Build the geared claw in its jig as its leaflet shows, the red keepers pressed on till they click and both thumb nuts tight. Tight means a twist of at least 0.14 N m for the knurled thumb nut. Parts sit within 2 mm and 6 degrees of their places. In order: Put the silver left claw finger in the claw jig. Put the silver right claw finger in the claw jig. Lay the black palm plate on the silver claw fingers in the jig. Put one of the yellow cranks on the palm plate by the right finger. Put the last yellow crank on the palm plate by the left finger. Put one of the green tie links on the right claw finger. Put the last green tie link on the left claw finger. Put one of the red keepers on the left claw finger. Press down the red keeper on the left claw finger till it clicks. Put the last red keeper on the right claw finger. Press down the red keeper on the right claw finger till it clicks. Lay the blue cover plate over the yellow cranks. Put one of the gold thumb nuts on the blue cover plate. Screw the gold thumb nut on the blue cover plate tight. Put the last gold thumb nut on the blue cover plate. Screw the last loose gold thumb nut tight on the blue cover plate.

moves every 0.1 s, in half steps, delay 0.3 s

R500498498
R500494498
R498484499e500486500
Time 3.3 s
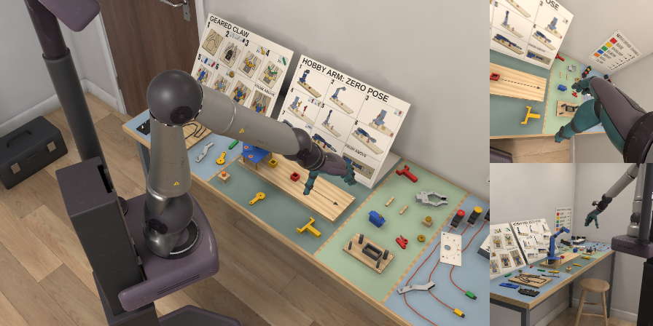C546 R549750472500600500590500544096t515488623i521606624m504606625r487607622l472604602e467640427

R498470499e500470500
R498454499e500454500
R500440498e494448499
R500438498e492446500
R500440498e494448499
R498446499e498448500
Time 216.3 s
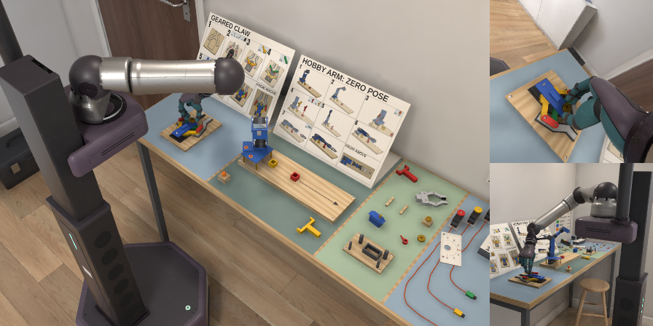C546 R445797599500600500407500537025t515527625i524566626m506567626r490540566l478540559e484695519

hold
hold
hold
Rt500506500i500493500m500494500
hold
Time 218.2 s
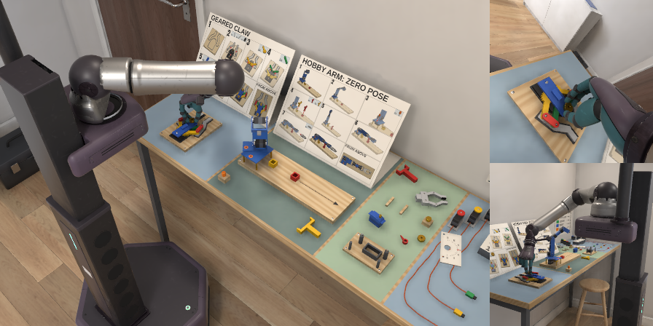C546 R445799599500600500406500534014t514532624i524561626m506561625r490540560l479540554e484698521

R498500499500620500500
R496500499502618501500
R496500501502620501500r499501499e455372671
R498498500502624500500e444412675
R502500500500632498500
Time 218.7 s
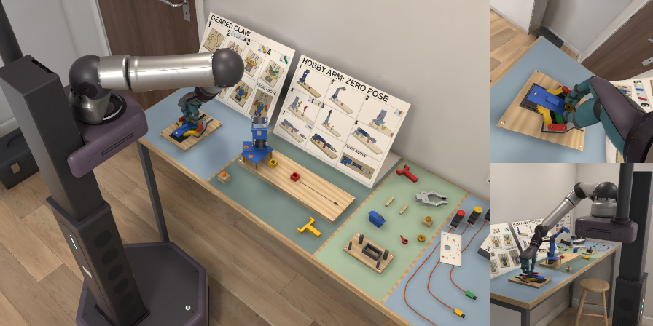C546 R445799599500600499439501580014t514532624i524561626m506561625r490542557l478542551e484685519

R505500497499638496500
R505500495497642497500
R503500495497642497500e464538594
R501500496495642497500
R499502494495642497500e479558560
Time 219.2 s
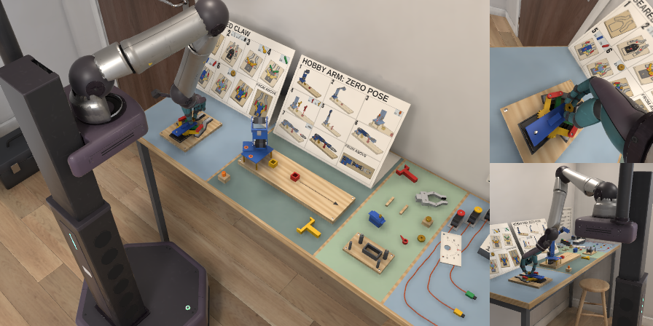C546 R445799599498600501527500596014t513531625i524559626m506561625r490543556l478542551e473668551

R497500497498642499500
R497500497498642499500t504513496i499495498m500496498
R497500497498644500500e500566516
R498500499498644500500
R498500499498644500500
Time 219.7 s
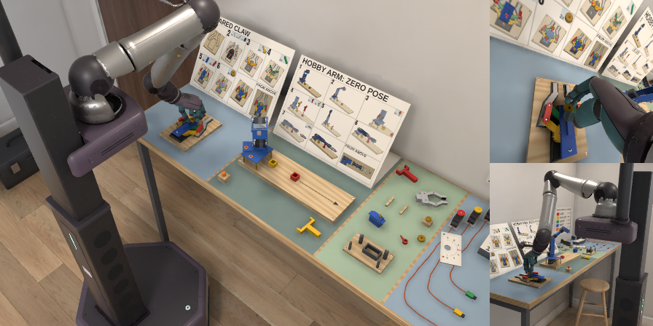C546 R445799599500600501597500525014t513531625i524559626m506560625r490543556l478542551e467677566

R498500499498642500500e513562485
R498500499500642502500
R500500498500642502500
R500500498500644502500
R500500498500644502500
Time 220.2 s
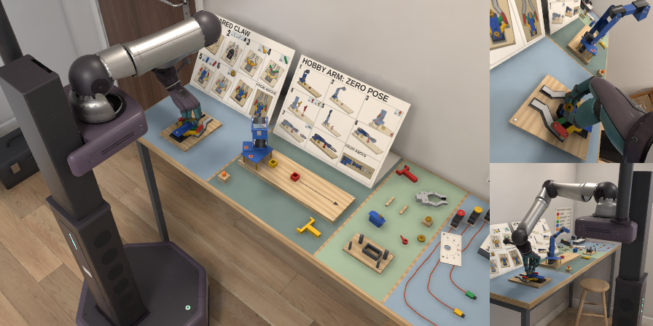C546 R445799599501600500570500428014t514531624i524560625m506561625r490543556l478542551e468690568

R500500498500644502500e534546424
R500500500500630502500
R500500500500588502500
hold
hold
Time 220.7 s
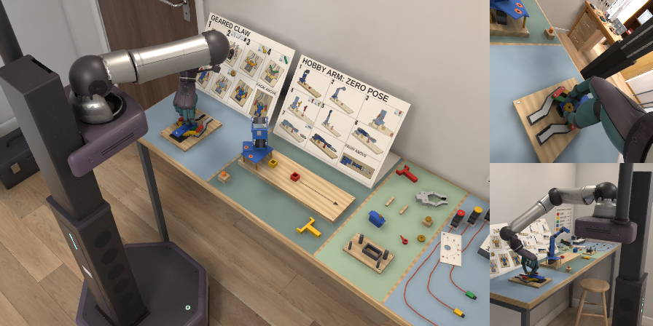C546 R445799599501600500473500404014t514531624i524560625m506561625r490543556l478542551e474700557

hold
hold
hold
hold
hold
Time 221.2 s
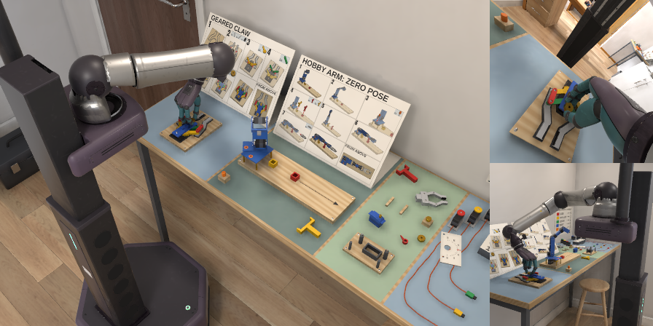C546 R445799599500600500439500421014t514532624i524560626m506561625r490543556l478542551e477703550

hold
Rt503508498i499495499m500497499
Rt501502500i500499500m500499500
Rt500498500i500501500m500502500
Rt500496500i500504500m500504500
Rm500504500
Ri500503500
hold
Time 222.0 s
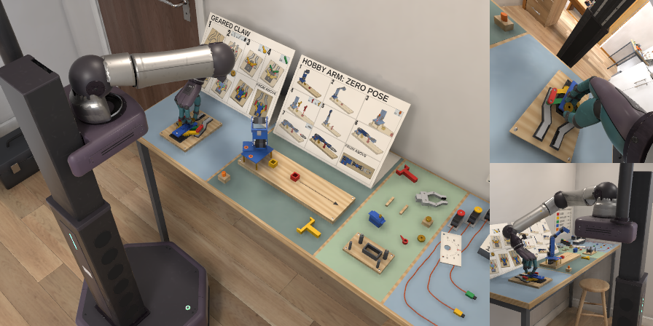C546 R445799599500600500439500421016t514530625i524561626m506562625r490543556l478542551e477703550

hold
R498498499
R498496499m500502500
R498492499
R500488498
R500486498500488500500i500501500r500499502l500499502
R500488498500446500500r500499504
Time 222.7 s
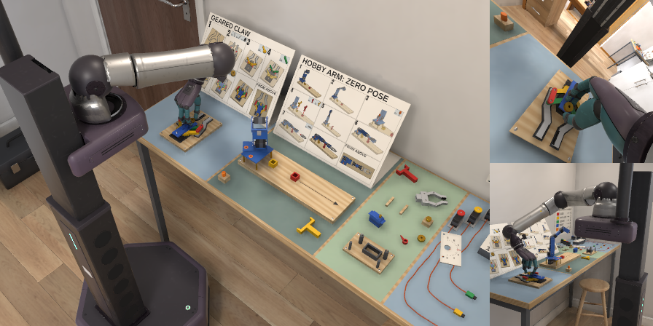C546 R445799599500600500439500421023t514528624i524565626m506565625r490543556l478542551e477703550

R498492499500402500500t501500500r501497505l501498505
R498496500500372500500r500499506l501499503
R498498500500362500500e470466565
R500498498500360498500r500501503l500500502
R500498498500360498500r500500502
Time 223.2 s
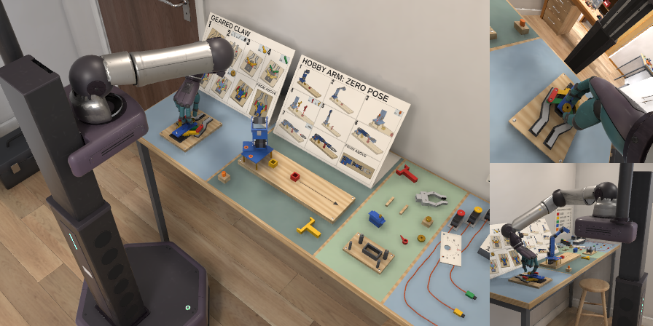C546 R445797599500600500461500408024t514527624i524566626m506567625r490541560l478541554e475700554

R500498498500360498500r500500502
R500498498500360500500l500500502e485446522
R500498498500360500500r500500501
R499498496500360500500
R499498496500360500500l501499501e496438493
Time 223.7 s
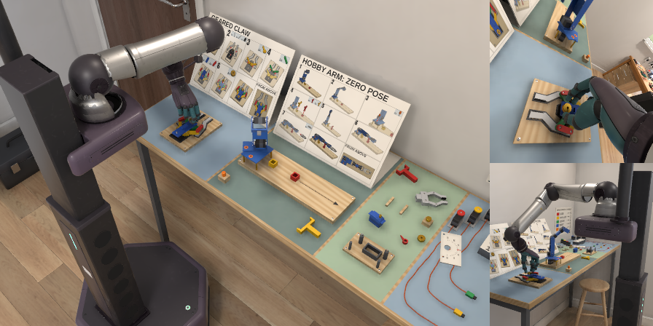C546 R445797599500600500558500419024t515527624i524566626m506567625r490540565l478540557e469691566

R499498496500362500500
R499498496502362500500e509440467
R500498498502362500500
R499498496502360501500e518448438
R499498496500360502500
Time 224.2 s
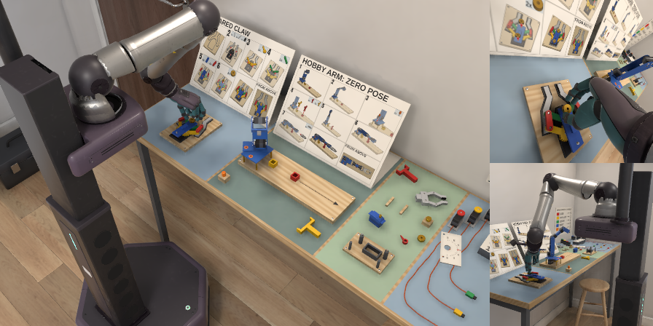C546 R445797599500600499600500509024t515527624i524566626m506567625r490540566l479539559e468678566

R499498494500360502500
R499498496502362501500e540480390
R501500494502364501500
R503500493502366501500
R506502492500372500500e558608310
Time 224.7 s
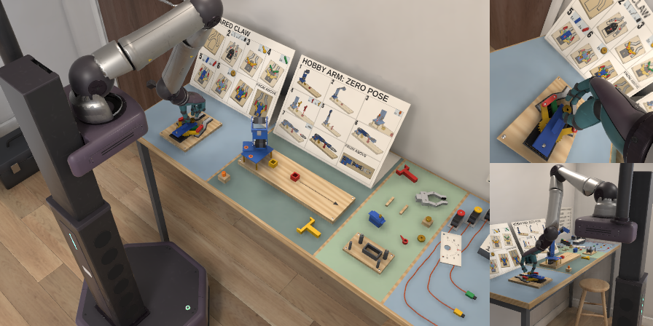C546 R444797600500600500543500590024t515527624i524566626m506567625r490540566l479539559e471666555

R513502495500380498500e544632336
R514498499502380500500e524630400
R509494502502374501500e511610469
R503498503501398504500
R500504502501440504500
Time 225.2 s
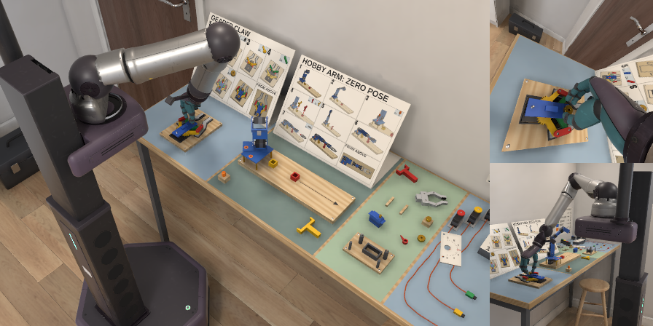C546 R444797598501600499449501586024t515527624i524566626m506567625r490540566l479539559e482678524

R500510500
R500508500
R500506500500500500500
hold
hold
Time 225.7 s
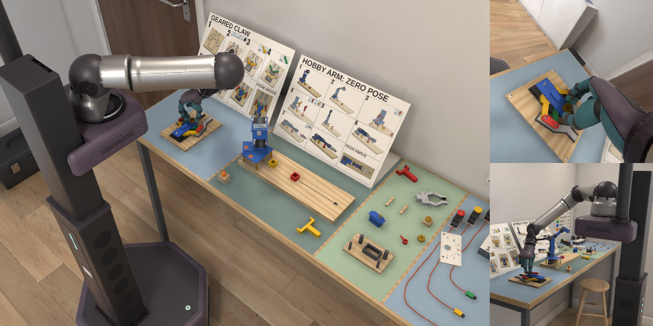C546 R445798599500600500408500539024t515527624i524566626m506567625r490540566l479539559e484693522

hold
Rt500502500i499496499m500498500
Rt500505500i499493499m500496500
R500496500i500494500m500496500
Rt500504500i500501500m500495500
Rt500499500i500501500m500495500
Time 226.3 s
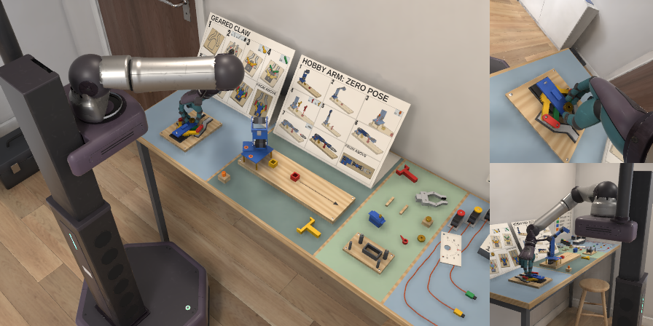C546 R445799599500600500408500539022t515528624i524564625m506566625r490540566l479539559e484694522

R498498499m500495500
Rt500505499i500495499m500499499
Rt501510498i499493499m500498498r500500497l500500498
R500500498t501507498i499495499m500499498
Rt501507498m500498499r500500497l501500497
R500502498500502500500t501507498m500497499r500500497
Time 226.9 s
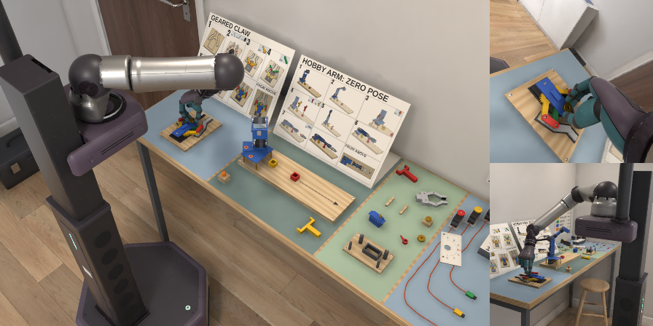C546 R445798599500600500408500539017t515529625i524563626m506561626r490540566l479539559e484694522

R498502499500534500500t501508498i499495498r500500497l501501498
R498502499500578500500r500500497l500500498
R498500499500612500500t501509498r500500497l500500498
R496500499500626500500t502510498i499495499m500497499l500500498
R496500499500630500500t503511497i499494499r500501497l500501498
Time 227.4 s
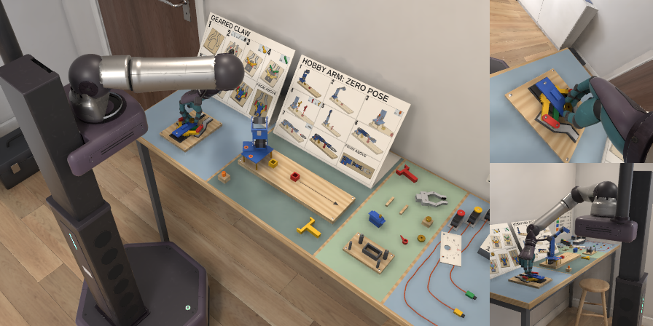C546 R445799599500600500409500542015t515531624i524562626m506561625r490540562l479539556e484694521

R496500501502634500500t504512497l500501498e460392653
R500498502502638500500
R502500500500640498500r499501499l500501499e457480633
R503500497497640497500
R503502495497640497500e472538599
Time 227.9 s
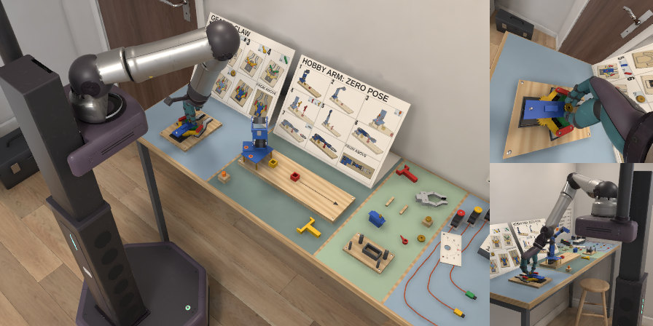C546 R445799599498600500475500597015t513531624i523560625m506560625r490541558l479540553e480673533

R501502496497640497500r500502499l500501499
R499502494497640497500e484564565
R497500497498640499500
R497500497498640499500
R498500499498640500500e490576529
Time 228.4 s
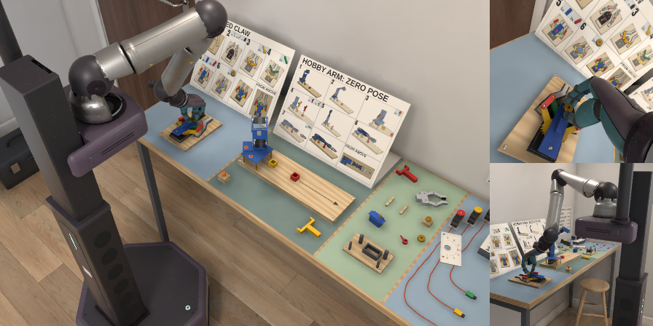C546 R445799599499600501570500571015t514531624i523560626m506560625r490542556l478541551e473674556

R496500499498640500500
R496500499498640500500t505513496
R496500501499640502500e501572496
R496500501499616502500
R498500500499572502500
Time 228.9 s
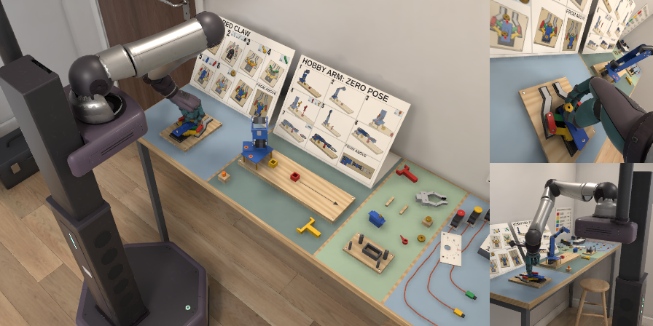C546 R445799599500600501597500476015t514531624i524560626m506560625r490543556l478542551e470689564

hold
Rt504509498
Rt504508498i499495498m500497499
Rt504509498i499494498m500496499
Rt504511497
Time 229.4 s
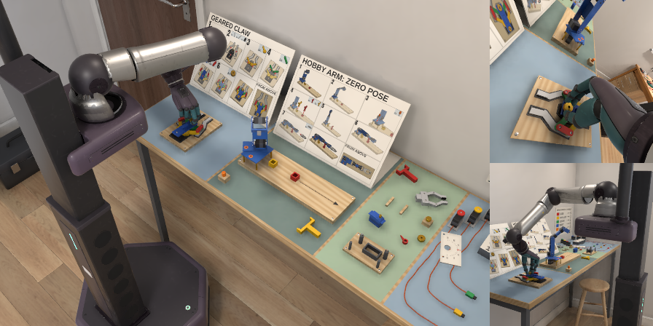C546 R445799599500600500558500418014t515532624i524561626m506561625r490543556l478542551e471699563

Rt502506499i499497499m500498499
R500500500t500499500i499500500m500500499
Rt500498500i500502500m500502500
R500498500t500496500i500504500m500504500
R500494500i500504500
R500488498
R500486498502476500500i500502500m500501500r500499502l500499501
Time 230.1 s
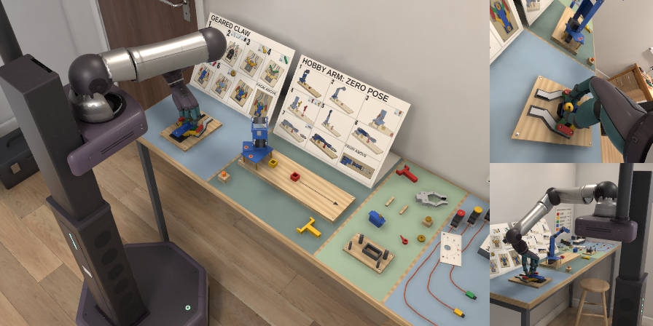C546 R445799599500600500557500418018t514530624i524562626m506563625r490543556l478542551e471699563

R500488498502430500500t501500500r500500504l501498505
R500494498502386500500r500499504l500498504e496448509
R499496496500364500500r500497505l501498504
R497500497500382500500r500497504l501499504
R497504497500428498500r500498504l501500504
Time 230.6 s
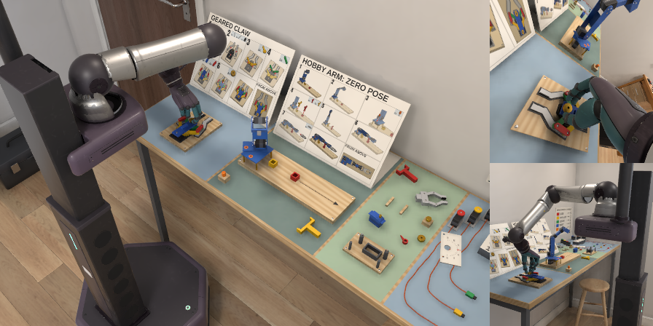C546 R445797599500600500574500432024t514527624i524566626m506566625r490543559l478540554e471696563

R499510496r500500502
R500510498500494500500r500500502l500500502
R500508498
R500502498500500500500r500501501
Re501508498
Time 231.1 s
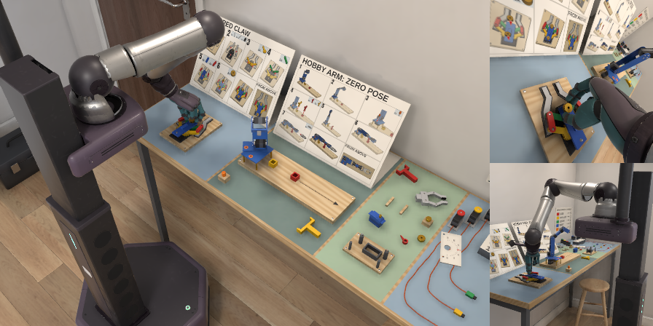C546 R445798599500600500599500489024t515527624i524567626m506566625r490540564l479539559e470687564

hold
R500500498
hold
Rt500505500i500494500m500495500
R501500496
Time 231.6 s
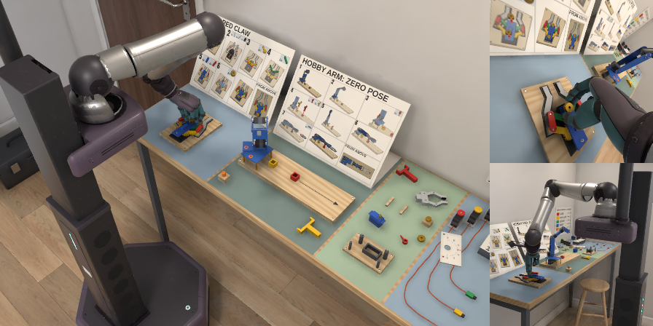C546 R445799599500600500599500489024t515527624i524567626m506566625r490540566l479539560e470688564

Rt500505500i500494500m500495500
Rt500499500i500494500m500500499
Ri500494500
R500500498t501513496i499495498m500494498r500500499l500500499
R500502498t502525492i498491496m499489497r500500497l501500497
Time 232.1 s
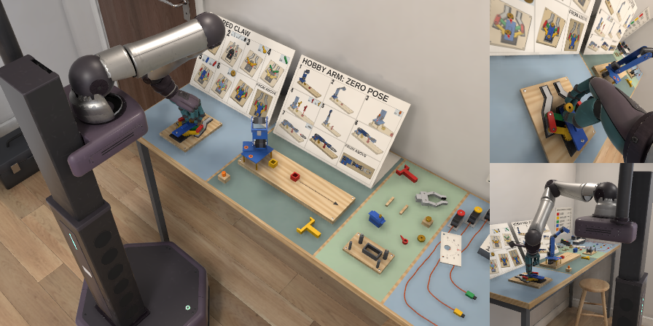C546 R445799599500600500599500489017t515530625i524561626m507562626r490541566l479539560e471688564

R500504498t502522493i498493496m499491497
R500504498500524500500t502521493i498492497m499490496r500500497l501501497
R501504496500570500500t502523491i498491496m500489495r500500497l501500497
R501502496500612500500t502526490i498489496m500488495e501560498
R499502496500636500500t503529488i498488495m499486494r500500497l500500498
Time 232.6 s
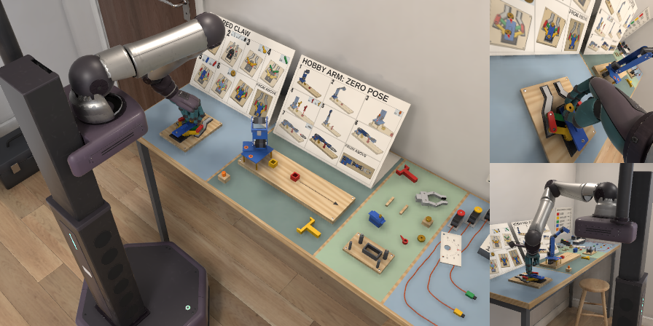C546 R445799599500600500599500489013t516532624i524558625m506561625r490540563l479539557e471688564

R497502495500616500500t504530487i498488495m499485493l500500498
R497502495500574500500r500501497l500500498
Rt508529488l500501498
Rm499483492
Rt509529488r499501499l500501499
